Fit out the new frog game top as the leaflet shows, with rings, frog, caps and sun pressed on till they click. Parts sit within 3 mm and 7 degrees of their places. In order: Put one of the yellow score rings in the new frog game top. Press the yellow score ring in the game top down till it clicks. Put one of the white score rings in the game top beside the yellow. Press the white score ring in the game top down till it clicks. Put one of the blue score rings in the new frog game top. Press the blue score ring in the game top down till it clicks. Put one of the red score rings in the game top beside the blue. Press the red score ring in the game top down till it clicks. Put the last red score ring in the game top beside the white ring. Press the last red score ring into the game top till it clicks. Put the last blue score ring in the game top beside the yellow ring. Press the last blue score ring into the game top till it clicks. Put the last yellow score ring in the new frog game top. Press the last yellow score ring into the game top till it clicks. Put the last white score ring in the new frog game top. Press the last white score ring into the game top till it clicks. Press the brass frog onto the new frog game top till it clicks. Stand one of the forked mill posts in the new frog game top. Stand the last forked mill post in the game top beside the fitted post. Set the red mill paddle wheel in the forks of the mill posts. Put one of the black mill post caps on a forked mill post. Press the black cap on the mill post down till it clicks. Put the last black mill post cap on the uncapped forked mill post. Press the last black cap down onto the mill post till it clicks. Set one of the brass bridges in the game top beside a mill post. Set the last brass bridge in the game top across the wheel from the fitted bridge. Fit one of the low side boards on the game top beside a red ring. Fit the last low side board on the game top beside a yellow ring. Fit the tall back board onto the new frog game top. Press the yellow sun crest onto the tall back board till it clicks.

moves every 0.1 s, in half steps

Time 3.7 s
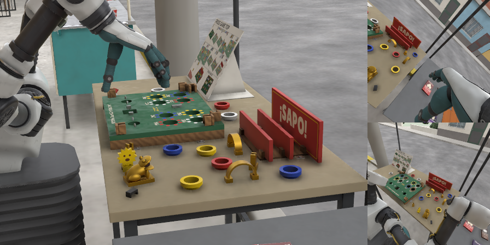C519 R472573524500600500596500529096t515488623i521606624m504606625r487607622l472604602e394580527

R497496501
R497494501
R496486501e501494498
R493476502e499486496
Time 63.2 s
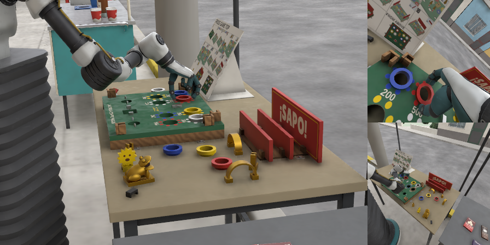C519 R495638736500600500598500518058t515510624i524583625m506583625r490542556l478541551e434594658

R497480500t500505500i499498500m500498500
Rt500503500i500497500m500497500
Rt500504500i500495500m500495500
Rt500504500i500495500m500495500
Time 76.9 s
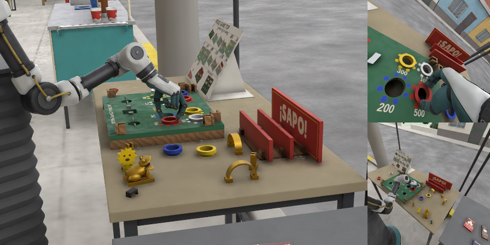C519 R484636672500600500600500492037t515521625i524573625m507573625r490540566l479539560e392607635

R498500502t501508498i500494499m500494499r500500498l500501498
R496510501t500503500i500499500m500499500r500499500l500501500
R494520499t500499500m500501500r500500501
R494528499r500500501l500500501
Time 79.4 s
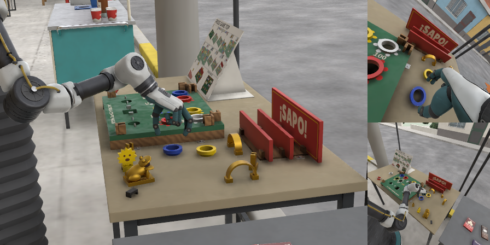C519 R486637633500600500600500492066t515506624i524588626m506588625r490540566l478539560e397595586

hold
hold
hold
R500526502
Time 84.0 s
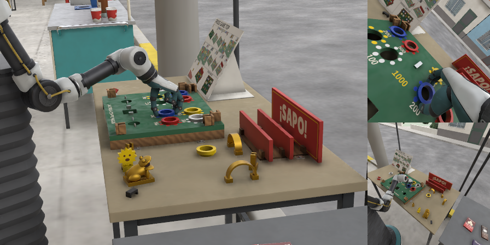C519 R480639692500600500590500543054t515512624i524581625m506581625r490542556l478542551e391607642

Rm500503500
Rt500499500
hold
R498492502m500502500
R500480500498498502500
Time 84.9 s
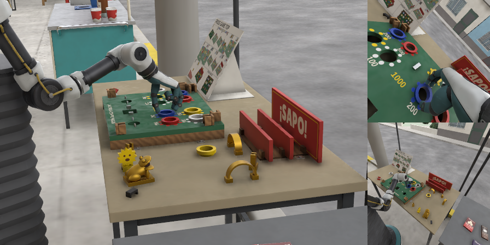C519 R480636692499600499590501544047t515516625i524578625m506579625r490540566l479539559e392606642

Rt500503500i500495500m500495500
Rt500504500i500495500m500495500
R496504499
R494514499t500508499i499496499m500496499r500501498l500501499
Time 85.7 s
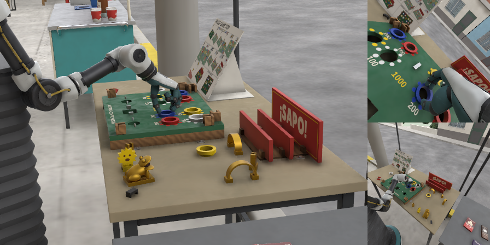C519 R480637692501600500590499544032t515522623i523572625m506568624r490540564l479539558e392606642

R495536497m500497499r500500497l501501497
Rr500500497l501501498
Rt501510499i500493499m500501501l501501498
R495532497t501509499i500494499r500500498
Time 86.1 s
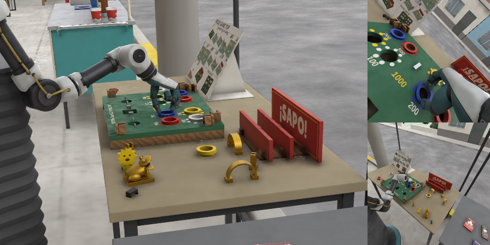C519 R480637692501600501590499543031t515523623i524572625m506566624r490540560l479541554e392607642

R496512499t501503500i500499500m500506501r499500500l501500500
R498488498t500492501i500508500m500514501r500500503l500498502
R504470493t500483501i500514500m500519501r500500504l500498503
R510456482498502500500t500483501i500515500m500515501r500499503l501498503
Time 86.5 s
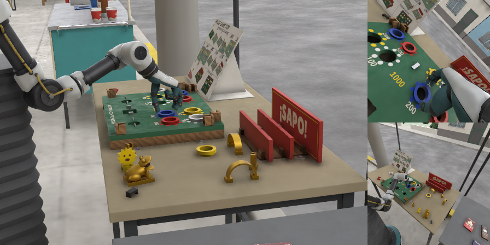C519 R481634691499600500590501543055t515513625i524582625m506582625r490540563l479539556e393606641

R523458454500506500500t500490500i500508500r500500502l500500502
R535464424500510500500m500503500r500500502l500500502
R547472400500512500500
R551478390500514500500r500500502
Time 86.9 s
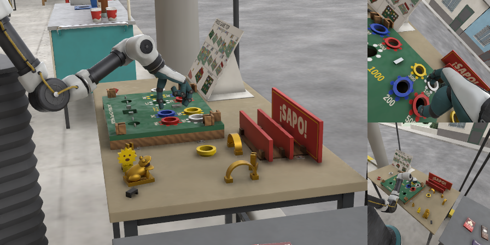C519 R488628676499600500593501537066t515507625i524587625m506587625r490540565l479538559e400605630

R554480387500514500500l500501501
R553482389500514500500
R553480391500512498500
R551482388498514498500
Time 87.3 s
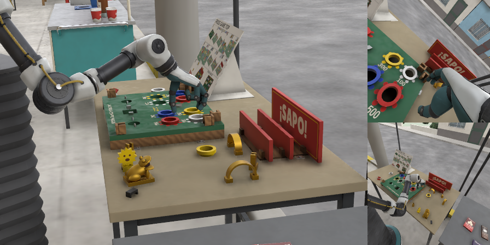C519 R499625654500600500596500529066t515506625i524587625m506587625r490540566l479539560e408597609

R551488388498514500500
R553498391500514500500
R546524402500512500500
R538546422500510500500
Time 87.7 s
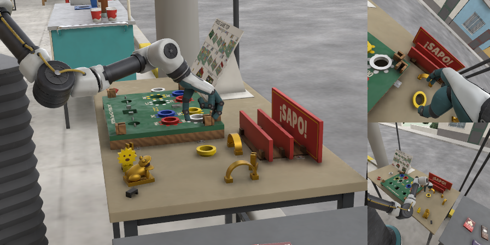C519 R509628633499600500598501520066t515506625i524587625m506587625r490540566l479539560e413587593

R521556453
R508550481
R498532498
R498514502
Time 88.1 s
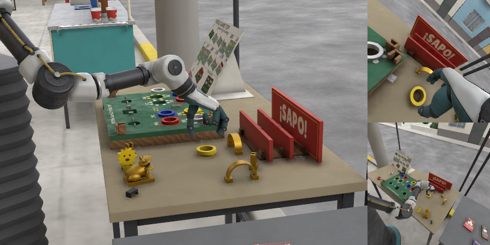C519 R511637629499600500598501519066t515506625i524587625m506587625r490540566l479539560e412589594

hold
R498498502
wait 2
R497524503500500498500
R497550503
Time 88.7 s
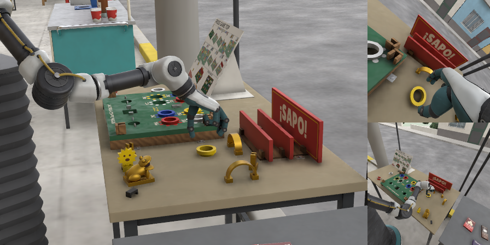C519 R511638629500600500598500519066t515506625i524587625m506587625r490540566l479539560e412589595

R495560503t500505500i500497500m500497500r500500499l500500499
R498548502t500504500i500495500m500495500l500499500
R498530502t500504500i500495500m500495500
R498514502t500504500i500495500m500495500l500500501
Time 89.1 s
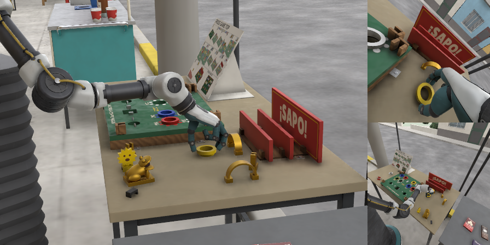C519 R511649629500600500598500519058t515510625i524583625m506583625r490540566l479539559e410593600

R498500500500502498500t500504500i500495500m500495500
R498496500t500504500i500495500m500495500
Rt500499500i499500500m500499500
Rt500505500i499498500m500498500l501500499
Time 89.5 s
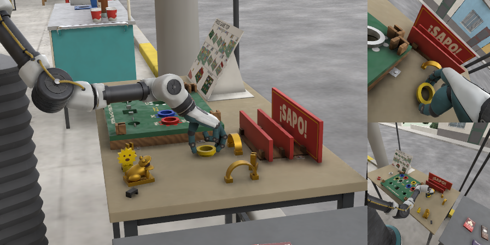C519 R511649629500600500598500518054t515511625i524580625m506580626r490540566l478539560e410593600

Rt500512499i499496500m500496499r500500497l501500497
Rt501516498i500493499m500494498
Rm500493498r500500497l501500497
R498482502t501515498i500491499m500491498r500500497l501500497
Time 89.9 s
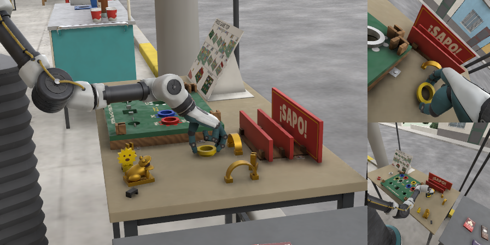C519 R511649629500600500598500518051t515514624i524579625m506580625r490540562l479539557e410593600

R498454502r500500497
R498420502i499492499r500500497l500500498
R498394500r500500497l500500498
R498392500
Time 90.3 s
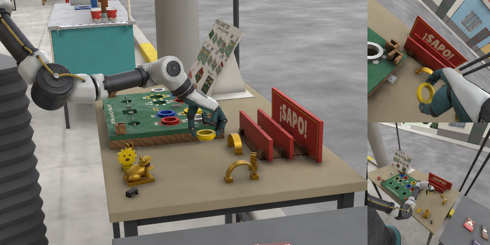C519 R511634629501600500598499518050t515513624i524578625m507579625r491540559l479539554e412589594

R498412500r499501498l500501498
R496444501
R498470502
Rr500502499l500501499
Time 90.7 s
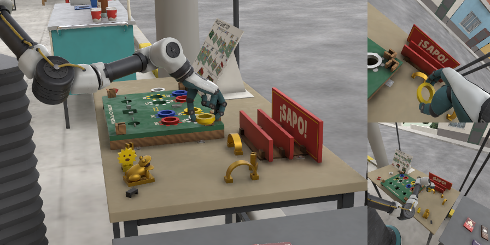C519 R511624629500600500598500518050t515513624i524578625m507579625r490540557l479540552e414584589

hold
hold
B500500501
Rr500501499l500501499 B502503508
B507508520
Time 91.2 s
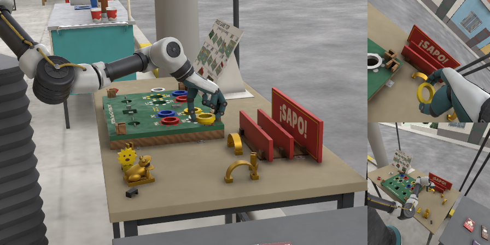C519 R511624630500600500598500519050t515513624i524578625m507579625r490542556l478541551e415584590

B512514536
B516519549
B520524561
B522527569
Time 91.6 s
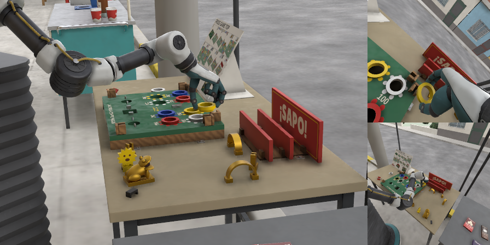C519 R513624664500600500595500532050t515513624i524578625m507579625r490543556l478542551e423584611

B524529574
B524531576
B523530574
B522528569
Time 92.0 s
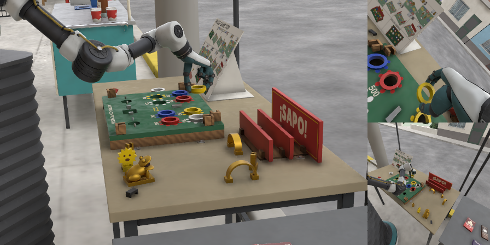C519 R506625720500600500586500551050t515513624i524578625m507579625r490543556l478542551e430584648

B520524562
B517520552
R498496496 B512515540
B508509524
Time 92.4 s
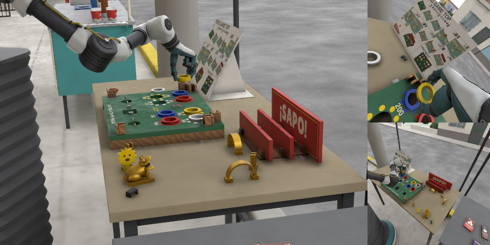C519 R494625758500600500577500564050t515513624i524578625m507579625r490543556l478542551e430583675

hold
hold
hold
hold
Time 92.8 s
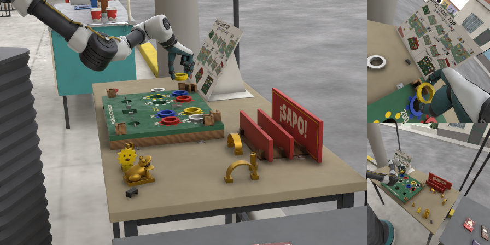C519 R493625761500600500576500565050t515513624i524578625m507579625r490543556l478542551e430583677

hold
R493496502
R474500492500508500500
R453504480500516500500
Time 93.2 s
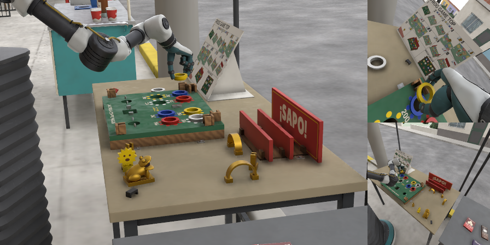C519 R491625761500600500577500564050t515513624i524578625m507579625r490543556l478542551e429584676

R424508467500524500500
R408512461500528500500
R407522462500528500500
R420532469499526501500
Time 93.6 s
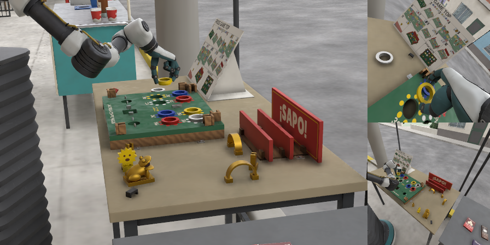C519 R475628754501600501587499550050t515513624i524578625m507579625r490543556l478542551e424587666

R450538481499516501500
R477538492
R494526500
R499512501
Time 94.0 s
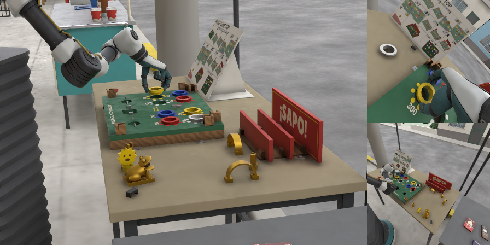C519 R469635752500600500590500544050t515513624i524578625m507579625r490543556l478542551e417593665

hold
hold
hold
R500504500499502499500
R500510500
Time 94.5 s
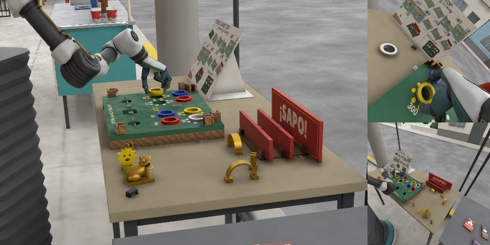C519 R469636752500600500590500543050t515513624i524578625m507579625r490543556l478542551e417594666

R500516500
R499514501t500512499i500494500m499494499
R497512500t500504500i500498500m500498500
R497506500t500499500i500501500m500501500
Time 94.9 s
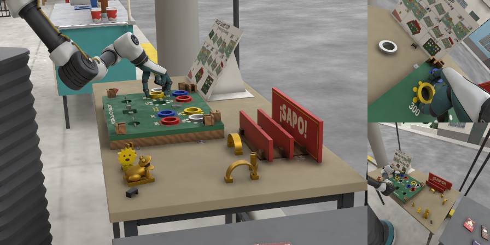C519 R469639752500600499590500543051t515513625i524579626m506579625r490543556l478542551e414596667

Rt500497500i500503500m500503500
Rt500497500i500504500m500504500
hold
hold
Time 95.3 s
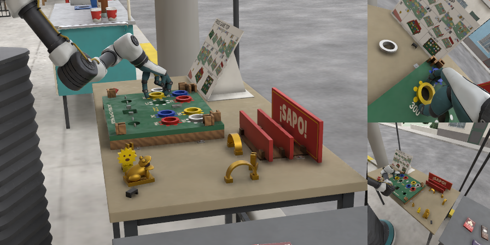C519 R469639751500600499590500543058t515510625i524583626m506583625r490543556l478542551e414596667

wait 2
R500486500t500498500
R499476499501500501500t500506500i499494500m500494500r500498511l501497509
R500474500t500503500i499499500m500499500
R499484501t500509499i499497499m500497499r500499507l501498506
